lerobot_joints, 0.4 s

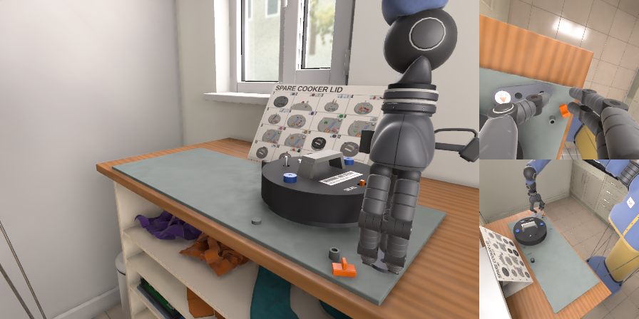R joints 117 52 -135 103 -73 13 -74, 695 -475 56, -13 -8 -99, -86 -48 15, 32, tips 0 -28 177, 15 27 178, -15 27 178. Torso joints 718. Base. Camera 362 -701 278, 43 86 -27, 89 -45 -1
{"j1.pos": 117.1, "j2.pos": 52.1, "j3.pos": -134.6, "j4.pos": 103.2, "j5.pos": -73.0, "j6.pos": 12.9, "j7.pos": -73.9, "grip.pos": 21, "thumb_x.pos": 0.0, "thumb_y.pos": -28.1, "thumb_z.pos": 176.8, "index_x.pos": 15.2, "index_y.pos": 27.2, "index_z.pos": 178.0, "middle_x.pos": -15.2, "middle_y.pos": 26.6, "middle_z.pos": 178.2, "t1.pos": 717.8, "forward.pos": 0.0, "left.pos": 0.0, "turn_left.pos": 0.0}

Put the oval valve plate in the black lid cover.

{"j1.pos": 115.6, "j2.pos": 53.3, "j3.pos": -131.4, "j4.pos": 101.7, "j5.pos": -71.9, "j6.pos": 14.1, "j7.pos": -51.3, "grip.pos": 21, "thumb_x.pos": 0.0, "thumb_y.pos": -28.7, "thumb_z.pos": 177.2, "index_x.pos": 15.2, "index_y.pos": 27.9, "index_z.pos": 178.1, "middle_x.pos": -15.2, "middle_y.pos": 26.5, "middle_z.pos": 178.3, "t1.pos": 717.5, "forward.pos": 0.1, "left.pos": 0.1, "turn_left.pos": 0.0}
